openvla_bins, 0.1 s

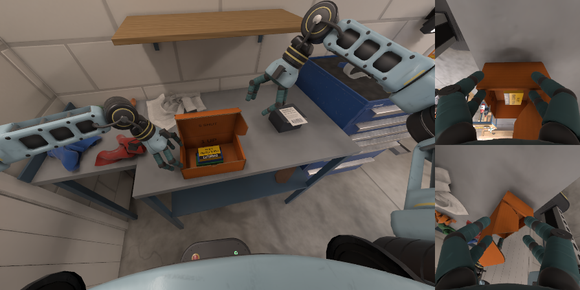R 137 -136 474, -42 61 67, 66 71 -23, 53, tips 18 -35 130, 19 35 131, -19 35 131, -19 -35 131. L -150 37 522, 39 52 76, -14 -78 61, 75, tips 19 46 131, 19 -46 131, -19 -46 131, -19 46 131. Base. Head -6 52. Camera 519, 0 -62 -79

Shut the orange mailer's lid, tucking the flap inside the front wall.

128 128 128 128 128 128 122 128 128 128 128 128 128 128 128 128 128 128 128 128 128 128 128 128 128 173 128 128 128 128 128 128 128 128 128 128 128 128 128 128 128 128 128
